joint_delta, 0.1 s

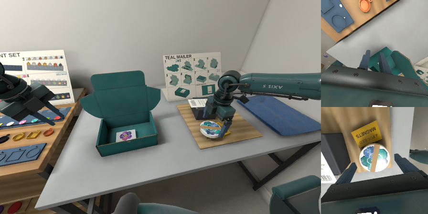R joints 116 65 -123 108 -83 77 -52, 427 -333 78, 1 0 -100, -100 -3 -1, 110. L joints 114 59 -107 99 -76 76 -95, 500 277 174, 20 -18 -96, 70 -66 27, 26. Torso joints 320. Base. Camera 114 -20 461, 77 -18 -61, -22 -97 0

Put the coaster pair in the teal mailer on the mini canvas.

R487498497499492486502500 B500500500
